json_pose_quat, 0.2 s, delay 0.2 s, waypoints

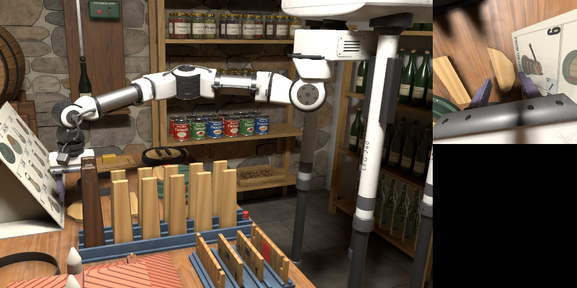R 903 -73 58, 0 -1 -100, 100 -1 0, 58. Base. Camera 893 978 502, -34 -90 -29, -94 35 2
{"arm": {"position": [0.903, -0.073, 0.058], "rotation": [0.002, 0.711, 0.704, -0.003], "gripper": 0.058}, "base": [0.000, 0.000, 0.000]}

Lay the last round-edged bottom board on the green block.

{"arm": {"position": [0.899, -0.074, 0.023], "rotation": [-0.004, 0.707, 0.707, 0.002]}}
